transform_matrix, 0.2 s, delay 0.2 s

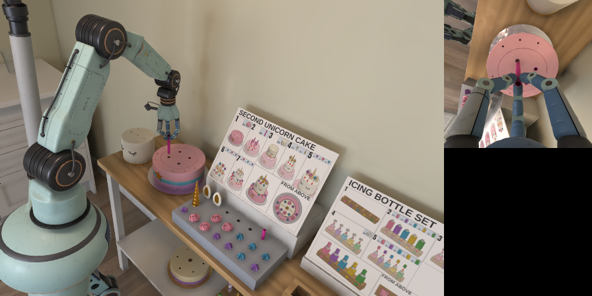R 399 260 157, 0 -1 -100, 95 31 0, 6, tips 0 -11 146, 10 6 147, -10 6 147. Base. Camera 58 -828 845, 41 74 -54, 90 -43 8
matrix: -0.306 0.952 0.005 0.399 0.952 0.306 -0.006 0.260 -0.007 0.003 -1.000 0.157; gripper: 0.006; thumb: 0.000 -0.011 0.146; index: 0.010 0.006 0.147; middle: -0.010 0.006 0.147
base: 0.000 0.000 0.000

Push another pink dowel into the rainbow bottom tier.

matrix: -0.306 0.952 0.005 0.399 0.952 0.306 -0.005 0.259 -0.006 0.003 -1.000 0.138; gripper: 0.000; thumb: 0.000 -0.001 0.141; index: -0.004 -0.002 0.138; middle: 0.004 -0.003 0.138
